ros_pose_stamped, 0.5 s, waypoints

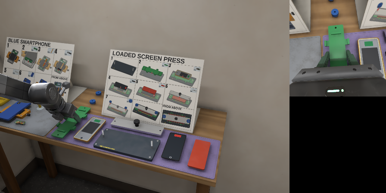R 511 77 24, 50 13 -86, 25 -97 0, 55. Base. Camera -33 -709 677, 69 50 -52, 57 -82 -3
pose: {position: {x: 0.5107, y: 0.0774, z: 0.0243}, orientation: {x: -0.956, y: -0.120, z: -0.266, w: 0.034}}
gripper: {position: 0.0550}
base: {forward: 0.0000, left: 0.0000, turn_left: 0.000}

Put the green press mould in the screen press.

pose: {position: {x: 0.5139, y: 0.0553, z: 0.0743}, orientation: {x: -0.961, y: -0.056, z: -0.270, w: 0.015}}
gripper: {position: 0.0452}
base: {forward: 0.0000, left: 0.0001, turn_left: 0.000}
